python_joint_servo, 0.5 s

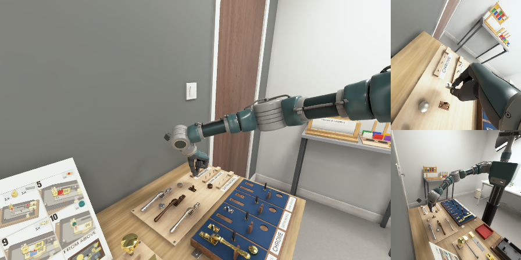R joints 69 28 -88 50 54 -96 131, 628 -306 61, -1 2 -100, -27 -96 -2, 0, tips 15 39 125, 17 54 126, 7 44 65, -10 41 58, -21 41 53. Torso joints 837. Base. Camera 302 313 484, 45 -84 -30, -88 -48 1
arm.servo_j([1.212, 0.482, -1.538, 0.866, 0.939, -1.680, 2.288])
arm.gripper.move(0.000)
arm.move_thumb(0.015, 0.039, 0.125)
arm.move_index(0.017, 0.054, 0.126)
arm.move_middle(0.007, 0.044, 0.065)
arm.move_ring(-0.010, 0.041, 0.058)
arm.move_little(-0.021, 0.041, 0.053)
torso.move(0.837)
base.move(0.000, 0.000, 0.000)

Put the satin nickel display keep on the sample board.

arm.servo_j([1.158, 0.850, -1.472, 1.489, 1.103, -1.776, 2.446])
arm.move_thumb(0.016, 0.049, 0.122)
arm.move_index(0.018, 0.045, 0.123)
arm.move_ring(-0.010, 0.042, 0.058)
arm.move_little(-0.021, 0.040, 0.053)
torso.move(0.836)
